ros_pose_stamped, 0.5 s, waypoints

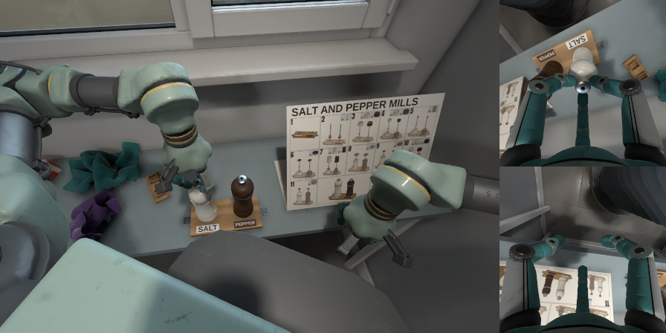R 365 -122 88, 0 0 -100, -15 99 0, 63, tips 0 -40 147, 34 20 147, -34 20 146. L 322 249 173, 0 0 -100, -59 80 0, 24, tips 0 20 145, 17 -10 145, -18 -10 145. Base. Head 21 52. Camera 95 28 612, 57 22 -79, 37 -93 0
right_pose: {position: {x: 0.3652, y: -0.1224, z: 0.0877}, orientation: {x: -0.075, y: 0.997, z: -0.001, w: 0.001}}
right_gripper: {position: 0.0632}
right_thumb: {thumb_x: 0.0000, thumb_y: -0.0396, thumb_z: 0.1468}
right_index: {index_x: 0.0343, index_y: 0.0200, index_z: 0.1469}
right_middle: {middle_x: -0.0342, middle_y: 0.0197, middle_z: 0.1465}
left_pose: {position: {x: 0.3216, y: 0.2488, z: 0.1733}, orientation: {x: -0.313, y: 0.950, z: -0.002, w: 0.002}}
left_gripper: {position: 0.0241}
left_thumb: {thumb_x: 0.0000, thumb_y: 0.0204, thumb_z: 0.1447}
left_index: {index_x: 0.0171, index_y: -0.0097, index_z: 0.1449}
left_middle: {middle_x: -0.0176, middle_y: -0.0098, middle_z: 0.1447}
base: {forward: 0.0000, left: 0.0000, turn_left: 0.000}
head: {pan: 0.375, tilt: 0.910}

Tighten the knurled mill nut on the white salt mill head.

right_pose: {position: {x: 0.3651, y: -0.1223, z: 0.0877}, orientation: {x: -0.075, y: 0.997, z: -0.001, w: 0.001}}
right_thumb: {thumb_x: 0.0000, thumb_y: -0.0402, thumb_z: 0.1468}
right_index: {index_x: 0.0342, index_y: 0.0199, index_z: 0.1470}
right_middle: {middle_x: -0.0343, middle_y: 0.0199, middle_z: 0.1464}
left_pose: {position: {x: 0.3208, y: 0.2490, z: 0.1727}, orientation: {x: -0.128, y: 0.992, z: -0.002, w: 0.000}}
left_gripper: {position: 0.0030}
left_thumb: {thumb_x: 0.0000, thumb_y: 0.0079, thumb_z: 0.1406}
left_index: {index_x: 0.0011, index_y: -0.0010, index_z: 0.1379}
left_middle: {middle_x: -0.0014, middle_y: -0.0010, middle_z: 0.1377}
